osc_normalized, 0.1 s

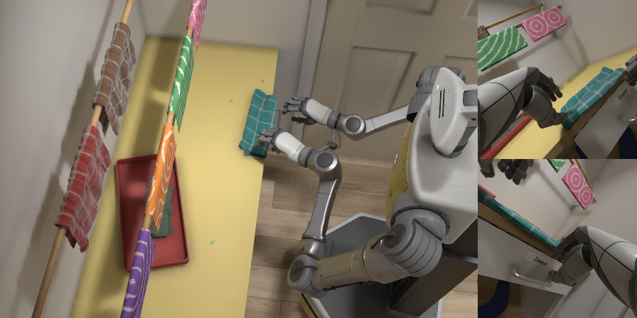R 462 -333 743, 70 -16 -70, 68 -15 72, 31, tips 15 27 134, 25 74 136, 7 75 135, -12 75 132. L 496 -151 830, 57 -20 -80, -75 26 -60, 34, tips 14 -26 134, 25 -76 135, 7 -76 135, -11 -76 131. Base. Camera 349 765 2441, 13 -46 -88, -96 -27 0

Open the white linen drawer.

[0.001, 0.021, -0.052, 0.003, -0.016, 0.023, 0.41, 0.000, 0.000, 0.000, 0.000, 0.000, 0.000, 0.000, 0.000, 0.000, 0.000, 0.000, 0.000, -0.029, -0.001, -0.006, -0.006, -0.029, -0.010, 0.34, 0.000, 0.000, 0.000, 0.000, 0.000, 0.000, 0.000, 0.000, 0.000, 0.000, 0.000, 0.000, 0.000, 0.000, 0.000]
